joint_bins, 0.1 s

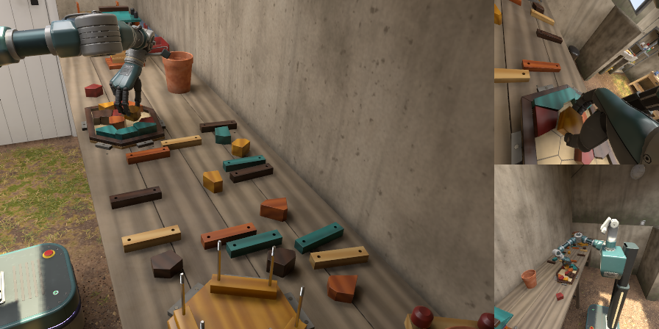R joints 100 25 -111 88 113 -108 -159, 473 -111 78, 0 0 -100, -77 -63 0, 43, tips 15 15 124, 24 73 125, 7 71 125, -10 42 56, -22 41 51. Torso joints 665. Base. Camera 204 -1328 625, 43 73 -52, 88 -48 5

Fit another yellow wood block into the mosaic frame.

127 128 128 128 127 128 128 73 128 128 128 128 128 128 128 128 128 128 128 128 128 128 128 128 128 128 128
